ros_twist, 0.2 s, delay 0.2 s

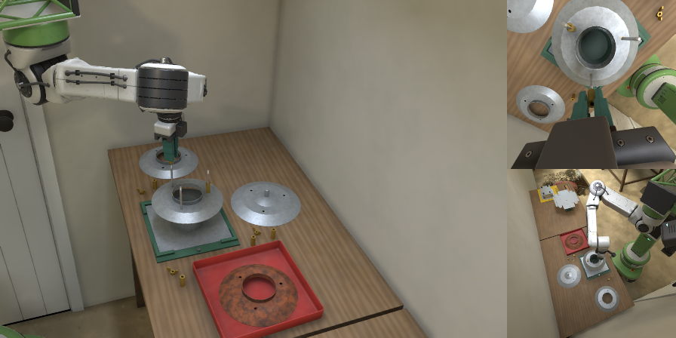R 611 -88 222, 0 0 -100, -85 -53 0, 13. Base. Camera 5 -1141 1044, 54 61 -58, 78 -63 6

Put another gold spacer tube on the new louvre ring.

twist: {linear: {x: 0.004, y: 0.002, z: -0.026}, angular: {x: 0.00, y: 0.00, z: 0.00}}
gripper: {position: 0.009}
cmd_vel: {linear: {x: 0.000, y: 0.000}, angular: {z: 0.00}}
